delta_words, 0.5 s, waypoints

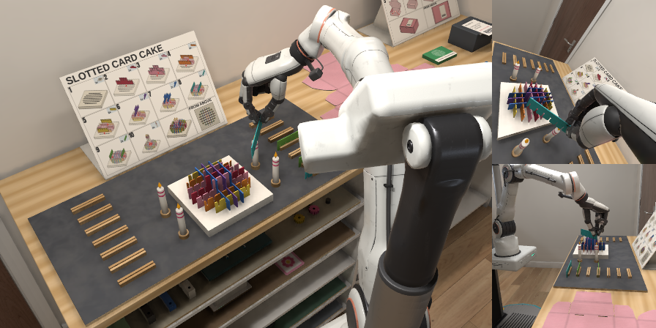R 9 734 1026, -10 99 3, -98 -10 18, 0, tips 21 58 176, 33 75 177, 8 75 178, -14 60 80, -31 59 72. Base. Camera 914, -3 66 75, 100 4 0

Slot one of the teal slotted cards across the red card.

R left 131 up 5 near 72 tipnear 1 ccw 33t503529488i498488495m500486492r500500500l501500500 B500500500
